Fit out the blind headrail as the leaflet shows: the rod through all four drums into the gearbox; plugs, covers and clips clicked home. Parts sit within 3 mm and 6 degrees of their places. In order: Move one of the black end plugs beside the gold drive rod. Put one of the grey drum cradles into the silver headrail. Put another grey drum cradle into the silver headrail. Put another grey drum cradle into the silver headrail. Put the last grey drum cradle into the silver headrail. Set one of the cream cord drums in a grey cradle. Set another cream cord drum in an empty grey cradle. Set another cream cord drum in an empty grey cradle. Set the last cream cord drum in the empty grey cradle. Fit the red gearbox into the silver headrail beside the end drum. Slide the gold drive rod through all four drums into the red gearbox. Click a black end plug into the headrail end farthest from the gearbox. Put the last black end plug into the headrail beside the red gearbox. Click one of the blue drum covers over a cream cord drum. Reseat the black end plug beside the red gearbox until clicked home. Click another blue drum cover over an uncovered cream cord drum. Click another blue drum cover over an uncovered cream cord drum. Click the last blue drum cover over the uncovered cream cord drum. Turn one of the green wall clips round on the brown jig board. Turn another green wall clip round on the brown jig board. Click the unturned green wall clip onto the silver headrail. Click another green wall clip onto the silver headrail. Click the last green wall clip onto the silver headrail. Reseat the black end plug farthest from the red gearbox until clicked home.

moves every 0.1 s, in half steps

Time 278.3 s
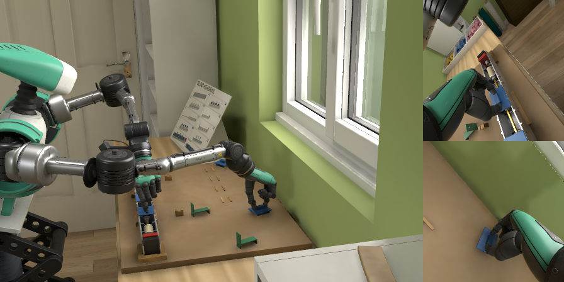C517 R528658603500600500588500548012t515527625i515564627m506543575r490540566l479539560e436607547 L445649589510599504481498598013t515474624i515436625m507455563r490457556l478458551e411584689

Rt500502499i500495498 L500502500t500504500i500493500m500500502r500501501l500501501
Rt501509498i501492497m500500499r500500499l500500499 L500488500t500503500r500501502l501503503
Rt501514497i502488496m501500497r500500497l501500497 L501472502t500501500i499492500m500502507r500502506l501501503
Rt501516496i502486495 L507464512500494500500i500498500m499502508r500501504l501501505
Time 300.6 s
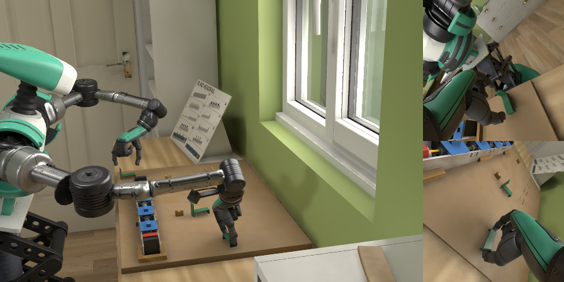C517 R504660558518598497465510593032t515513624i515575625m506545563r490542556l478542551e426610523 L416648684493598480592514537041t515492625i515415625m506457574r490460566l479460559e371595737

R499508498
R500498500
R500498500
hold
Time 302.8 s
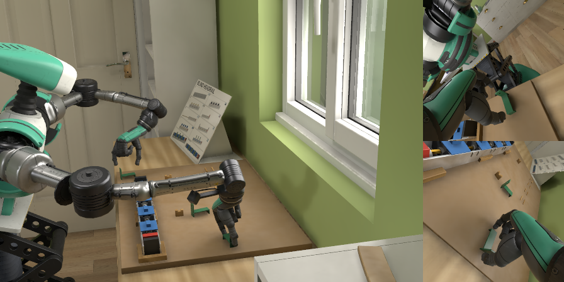C517 R503660558518598497465510593041t515508624i515585625m506543574r490540564l479539559e426611523 L416648684493598480592514537041t515492625i515415625m506457574r490460566l479460559e371595737

R498484501r500500502
R500466500r500500502
R500452500
R500446500
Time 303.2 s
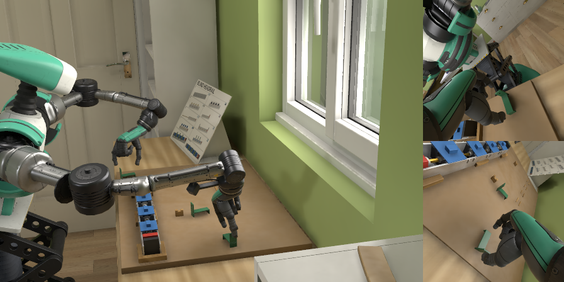C517 R503653558519598497465510593041t515508624i515585625m506543574r490540566l478539560e426609523 L416648684493598480592514537041t515492625i515415625m506457574r490460566l479460559e372595737

R496452508500510500500
R492462519500522500500
R483478534500534500500
R479488547500546500500
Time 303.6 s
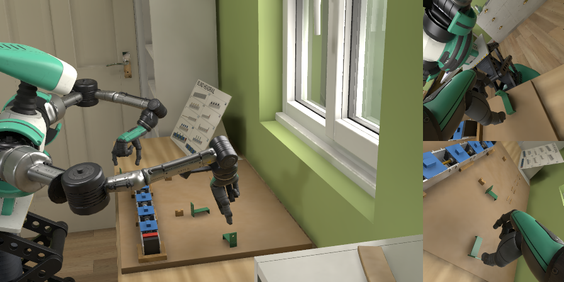C517 R501646563518598492483511598041t515508624i515585625m506543574r490540566l478539560e424607519 L416648684493598480592514537041t515492625i515415625m506457574r490460566l479460559e372595737

R471496561500558500500e471494460
R470498569500564500500
R467498572500568500500
R469498573501568502500
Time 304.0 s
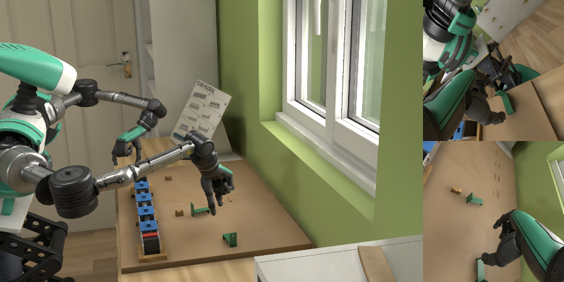C517 R495646577512598484530512595041t515508624i515585625m506543574r490540566l478539560e419606513 L416648684493598480592514537041t515492625i515415625m506457574r490460566l479460559e372595737

R469498573501568502500
R469498573501568502500
R467500572501568502500
R469500570501568502500
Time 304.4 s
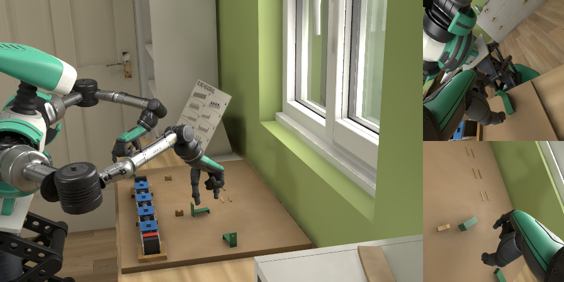C517 R488646592502598480571513569041t515508624i515585625m506543574r490540566l478539560e421605515 L416648684493598480592514537041t515492625i515415625m506457574r490460566l479460559e372595737

R473500562501560502500e531490542
R478504553501550502500e528490542
R484514535498538501500
R489524521498526501500
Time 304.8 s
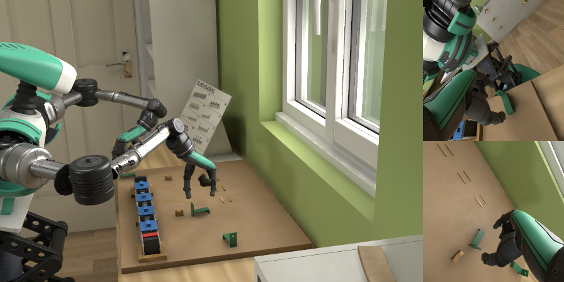C517 R484648601494598480590514542041t515508624i515585625m506543574r490540566l478539560e427603524 L416648684493598480592514537041t515492625i515415625m506457574r490460566l479460559e372595737

R495520509500514500500
hold
R500500500
hold
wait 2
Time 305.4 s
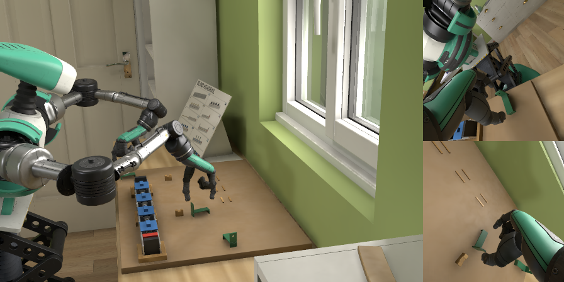C517 R484650602494598481591513539041t515508624i515585625m506543574r490540566l478539560e427604525 L416648684493598480592514537041t515492625i515415625m506457574r490460566l479460559e372595737

R497520500
R496540501501502502500
R497546500
R500534500
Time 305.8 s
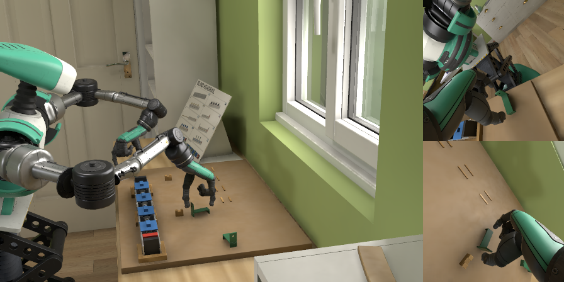C517 R483656602493598481591514538041t515508624i515585625m506543574r490540566l478539560e427607525 L416648684493598480592514537041t515492625i515415625m506457574r490460566l479460559e372595737

R500522500
R500514500
hold
hold
